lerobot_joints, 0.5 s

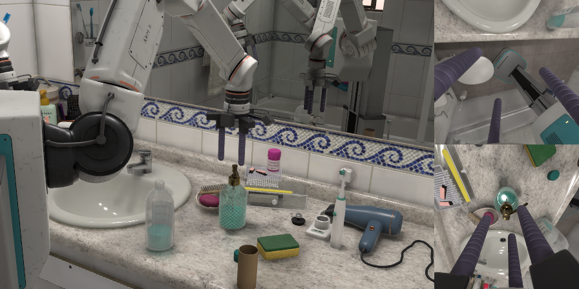R joints 150 18 -45 98 28 -58 41, 454 -639 1070, 0 0 -100, -99 -16 0, 56. L joints 135 -1 41 80 13 -79 25, 566 -95 1138, -22 -21 -95, -54 -79 30, 116. Torso joints 801. Camera -753 -169 1551, 89 -31 -33, -32 -95 4
{"right_j1.pos": 149.6, "right_j2.pos": 18.0, "right_j3.pos": -45.2, "right_j4.pos": 97.6, "right_j5.pos": 28.2, "right_j6.pos": -57.5, "right_j7.pos": 40.7, "right_grip.pos": 49, "left_j1.pos": 135.5, "left_j2.pos": -1.4, "left_j3.pos": 41.1, "left_j4.pos": 80.1, "left_j5.pos": 12.7, "left_j6.pos": -79.5, "left_j7.pos": 25.3, "left_grip.pos": 100, "t1.pos": 801.4}

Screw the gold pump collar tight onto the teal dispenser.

{"right_j1.pos": 146.6, "right_j2.pos": 20.3, "right_j3.pos": -43.7, "right_j4.pos": 98.4, "right_j5.pos": 27.5, "right_j6.pos": -51.8, "right_j7.pos": 38.3, "right_grip.pos": 46, "left_j1.pos": 135.5, "left_j2.pos": -1.5, "left_j3.pos": 41.1, "left_j4.pos": 80.0, "left_j5.pos": 12.7, "left_j6.pos": -79.5, "left_j7.pos": 25.3, "left_grip.pos": 100, "t1.pos": 801.4}
